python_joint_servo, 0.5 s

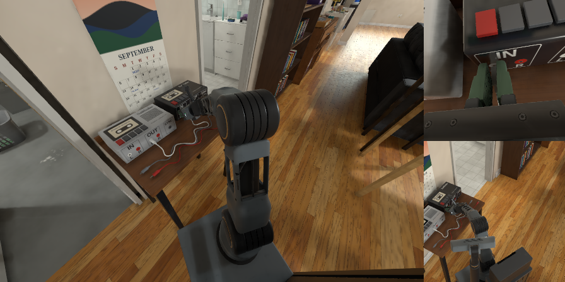R joints 11 16 108 -99 -32 -103, 612 -7 53, 74 39 -55, 46 -89 0, 10. Torso joints 181. Base. Camera 10 130 489, 61 -30 -73, -45 -89 0
arm.servo_j([0.189, 0.286, 1.884, -1.729, -0.556, -1.796])
arm.gripper.move(0.010)
torso.move(0.181)
base.move(0.000, 0.000, 0.000)

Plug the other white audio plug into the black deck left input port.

arm.servo_j([0.188, 0.292, 1.880, -1.704, -0.560, -1.813])
arm.gripper.move(0.001)
